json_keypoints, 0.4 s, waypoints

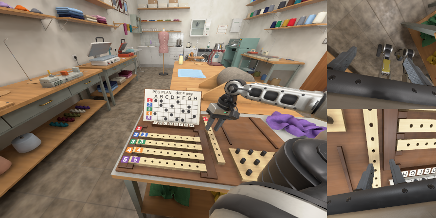R 290 -470 76, 10 18 -98, 49 85 20, 36. L 333 228 183, 0 0 -100, 0 -100 0, 110. Base. Head -36 33. Camera 112 -52 438, 68 -49 -55, -59 -81 0
{"right": {"points": [278.1, -491.5, 193.3, 276.7, -493.8, 70.1, 304.0, -446.6, 81.5]}, "left": {"points": [332.9, 228.3, 303.0, 333.0, 163.2, 183.0, 332.9, 293.2, 182.9]}, "base": [0.0, 0.0, 0.000], "head": [-0.628, 0.577]}

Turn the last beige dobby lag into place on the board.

{"right": {"points": [267.3, -505.2, 173.3, 267.4, -505.0, 50.1, 303.0, -464.0, 62.8]}, "left": {"points": [333.1, 228.2, 303.8, 333.2, 163.2, 183.8, 333.1, 293.2, 183.8]}}
